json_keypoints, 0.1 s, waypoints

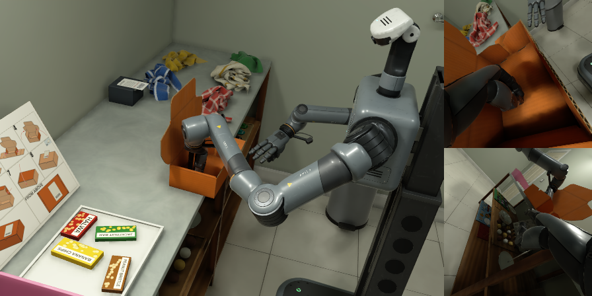R 390 -260 724, 34 27 -90, 28 88 37, 50, tips 35 81 90, 33 142 96, 6 153 101, -22 144 97. L 567 72 818, -2 16 -99, -16 97 16, 0, tips 16 -41 123, 24 -52 123, 6 -50 124, -13 -51 121. Base. Camera 193 1368 1723, 20 -84 -51, -95 -29 11
{"right": {"points": [348.9, -291.8, 831.5, 380.0, -290.6, 710.5, 400.0, -228.6, 736.6], "thumb": [35.0, 81.2, 90.3], "index": [33.3, 142.3, 96.5], "middle": [5.6, 153.5, 100.9], "ring": [-21.9, 144.1, 97.2]}, "left": {"points": [568.9, 53.1, 936.4, 565.3, 82.2, 819.6, 568.5, 62.7, 816.3], "thumb": [16.1, -41.4, 122.9], "index": [24.0, -52.3, 122.8], "middle": [5.6, -50.4, 124.0], "ring": [-12.9, -51.2, 121.1]}, "base": [0.0, 0.0, 0.000]}

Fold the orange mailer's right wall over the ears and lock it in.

{"right": {"points": [378.9, -289.3, 825.2, 410.8, -289.0, 704.3, 431.0, -226.5, 730.4], "thumb": [35.4, 81.3, 91.7], "index": [32.9, 143.1, 95.8], "middle": [5.6, 152.6, 101.7], "ring": [-22.1, 144.5, 96.7]}, "left": {"points": [569.1, 55.1, 928.9, 564.9, 85.4, 812.4, 568.2, 65.4, 808.9], "thumb": [16.1, -43.7, 122.2], "index": [24.0, -54.7, 124.4], "middle": [5.6, -49.8, 123.8], "ring": [-13.0, -51.2, 121.1]}}
